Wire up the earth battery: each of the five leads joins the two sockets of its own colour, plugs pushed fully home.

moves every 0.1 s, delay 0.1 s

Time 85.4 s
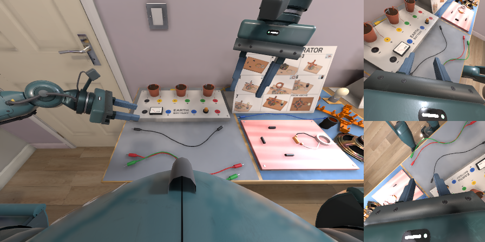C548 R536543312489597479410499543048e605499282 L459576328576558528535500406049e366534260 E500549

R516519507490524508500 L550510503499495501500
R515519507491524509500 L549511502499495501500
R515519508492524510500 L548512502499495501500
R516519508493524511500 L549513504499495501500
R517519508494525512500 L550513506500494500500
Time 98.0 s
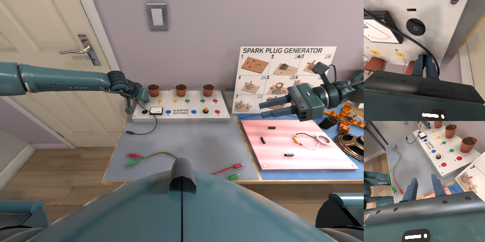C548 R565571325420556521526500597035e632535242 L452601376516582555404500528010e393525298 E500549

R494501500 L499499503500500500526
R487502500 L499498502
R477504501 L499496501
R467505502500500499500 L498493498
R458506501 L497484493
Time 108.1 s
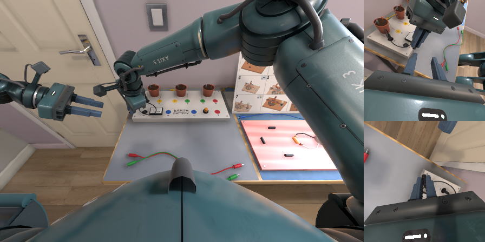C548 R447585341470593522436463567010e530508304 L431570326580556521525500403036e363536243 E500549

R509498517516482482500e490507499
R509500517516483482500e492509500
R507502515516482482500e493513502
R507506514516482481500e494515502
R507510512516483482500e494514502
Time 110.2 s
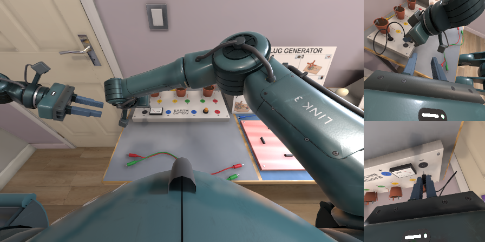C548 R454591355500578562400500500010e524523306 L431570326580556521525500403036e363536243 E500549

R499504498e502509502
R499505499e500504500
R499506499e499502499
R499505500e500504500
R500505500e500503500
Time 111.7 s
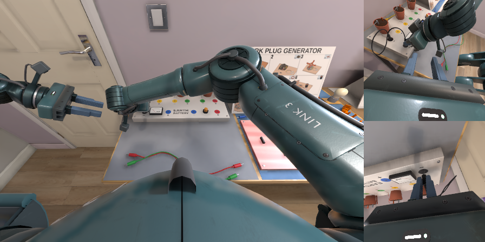C548 R453596355500577564400499500010e523528307 L430570326580556521525500403036e363536244 E500549

R500524497494500499500
R500525496493500499500
R500525496
R500523497493499499500e501519502
R500524496e502522503
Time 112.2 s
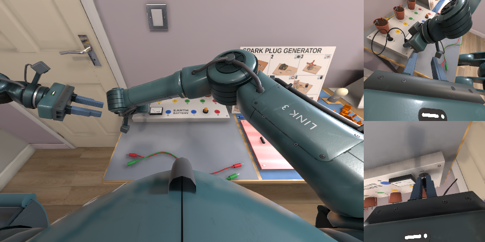C548 R453598354500578563400500500011e522530307 L430570326580556521525500403036e362536244 E500549

R501525496493500499500e500518501
R500524497e499515499
R501522498494500499500
R501524498
R499502502500500500500
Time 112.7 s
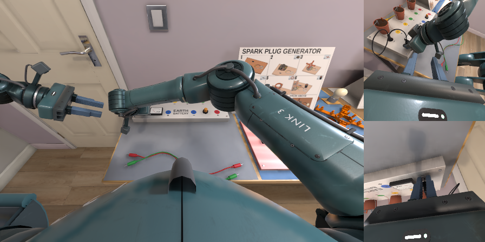C548 R452601354500580560400501500010e523535308 L430570327580556521525500403036e362536244 E500549

hold
hold
hold
hold
hold
R501500500
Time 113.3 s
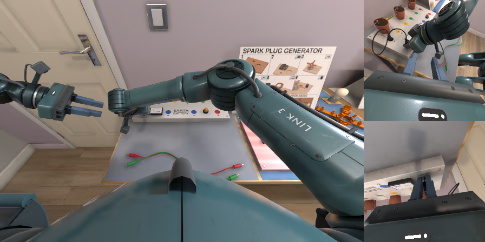C548 R452600354500580560400500500010e523534307 L431570326580556521525500403036e363536243 E500549

R501498500
hold
L500500500
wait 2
R500497500
R500495500499500500500
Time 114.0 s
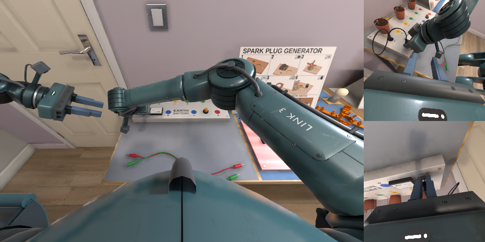C548 R453600353500580560400501500010e523534307 L431570326580556521525500403036e363536243 E500549

R501492498498501500500
R502489496496502500500
R505488492491505501500
R509490487485508501500
R513494482479510502500
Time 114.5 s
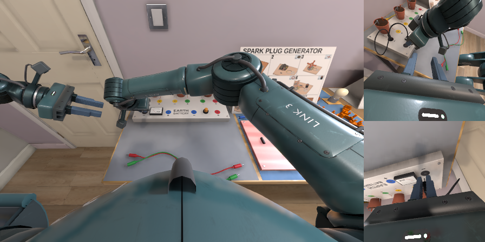C548 R454595351503586551400500505010e525531308 L431570326580556521525500403036e363536243 E500549

R515498479475512503500
R516501477474513505500
R516503477474513506500
R516505477474513507500
R516506477474514508500
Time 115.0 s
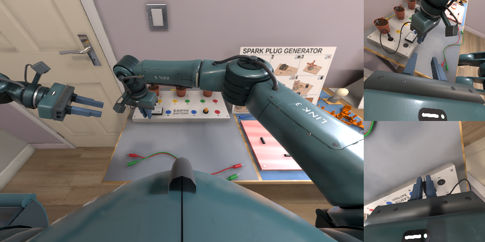C548 R462594339501600506404499528010e532534310 L431570326580556521525500403036e363536243 E500549

R516507478474514510500
R515508479475513511500
R516509479476513512500
R515509479477513513500
R515511480477513515500
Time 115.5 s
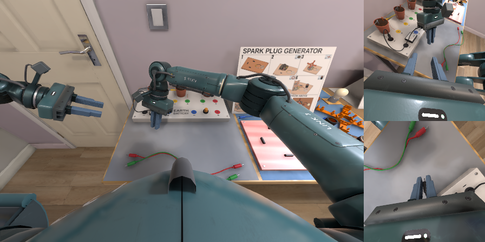C548 R471598327477590463415499552010e548546313 L431570326580556521525500403036e363536243 E500549

R514512481478513515500
R512512484481512514500
R510510487484510513500
R507508491489507510500
R505505494493504506500
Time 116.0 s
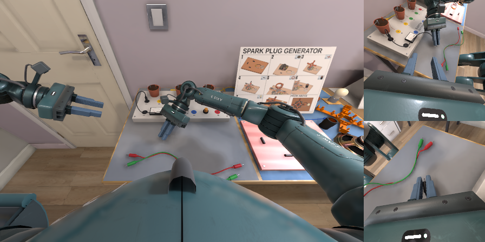C548 R477603318446563444428500570010e568564307 L431570326580556521525500403036e363536243 E500549

R502503497
hold
R500500500500500500500
hold
hold
R500502500
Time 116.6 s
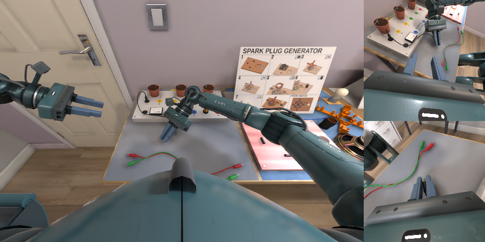C548 R478604317443559443430500571010e571568305 L431570326580556521525500403036e363536243 E500549

R500504500
R500505500
R500505500
R500506500
R500506500
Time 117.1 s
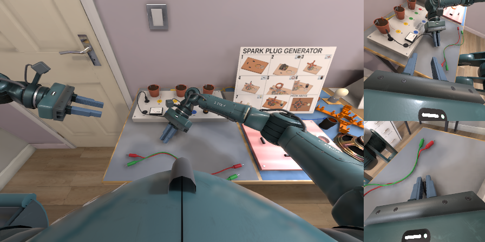C548 R478606317443559443430500571010e571569305 L431570326580556521525500403036e363536243 E500549

R500500500
hold
hold
hold
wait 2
R500500500500500500526
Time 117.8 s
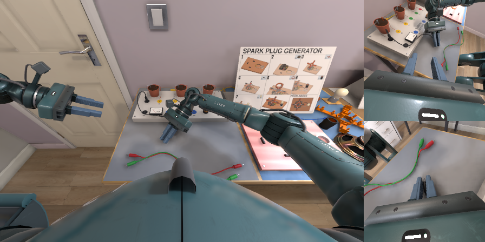C548 R478606317443559443430500571010e571569305 L431570326580556521525500403036e363536243 E500549

hold
hold
hold
hold
hold
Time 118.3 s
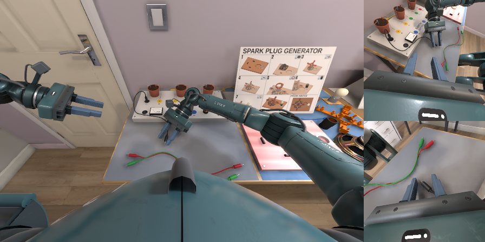C548 R478606317443559443430500571036e570569305 L431570326580556521525500403036e363536243 E500549

R500499500
R500497500
R500494500
R500491500
R500489500
R500491500
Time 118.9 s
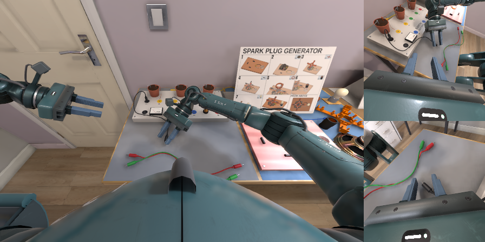C548 R478604317443559443430501571036e571568305 L431571326580556521525500403036e363536243 E500549

R500494500
R500497500
hold
hold
R503496501500501501500 L503501500500503500500
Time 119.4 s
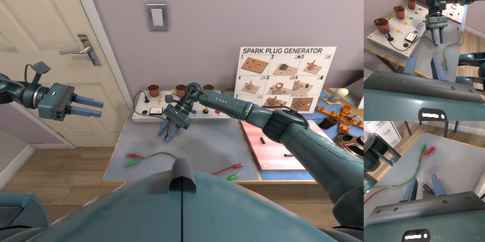C548 R478601317443559443430500571036e571567305 L431571326580556521525500403036e363536243 E500549

R507491501500502501500 L507502499501507501500
R514484501500505500500 L513505499501512502500
R520478502500507500500 L519507498502518502500
R528472503500510500500 L524509497502523503500
R534470503500513501500 L527510497503526503500
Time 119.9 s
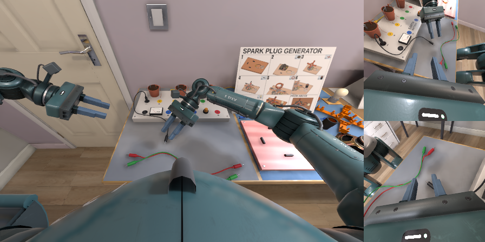C548 R484595318439559447435500576036e579565304 L436572326582557508508502400036e364533251 E500549

R538472503499514501500 L528511497503528503500
R541476504499515501500 L528512497502528503500
R544479504499516501500 L528512497502528503500e525492548
R545482503500516501500 L528513496503528504500e529491546
R547485504500516500500 L527513497504528504500
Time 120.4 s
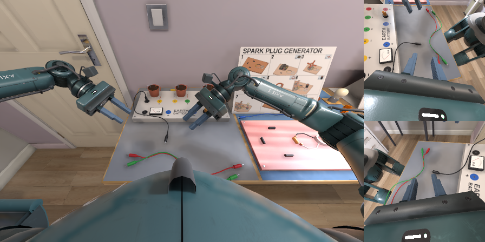C548 R502581320427558464455500589036e604559292 L449578324575561473462505408036e374528277 E500549

R547487505499516500500 L526513497503528503500
R548489505499516501500 L526514497503528503500
R548492504500516501500 L526514498503528503500
R550493504500516501500 L525516498503528504500e546500534
R550494505500516501500 L525516497503528504500
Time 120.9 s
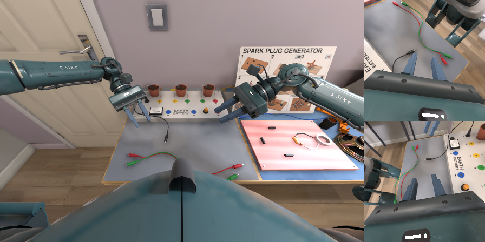C548 R531574322418557490488500599036e623551270 L465586322544567441417506445036e394528299 E500549

R549496505500516500500 L523517498503528503500
R548497505500516500500 L522519498503528503500
R543498504500514501500 L519520498503526503500
R536499503500512501500 L516520499503524503500
R525500502500508500500 L511517500502518502500
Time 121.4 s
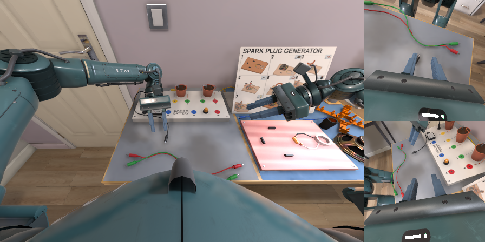C548 R557571325418556515518500598036e631540247 L477595321506572431400503495036e420531312 E500549

R515500502500505500500 L507513500501513501500
R507500501 L503509500501507501500
L501505500
hold
R500500500 L500501500500500500500
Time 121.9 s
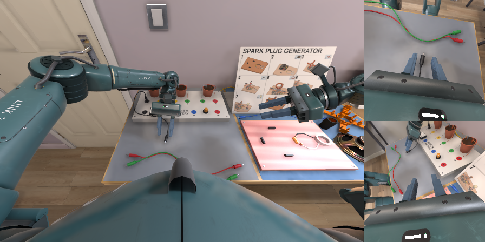C548 R565571325420555522526500596036e632537242 L481601321489573433401500516036e431535314 E500549

hold
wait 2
L500501500500501500488
L501503500
L501504500500501500500e504498500
L501505500
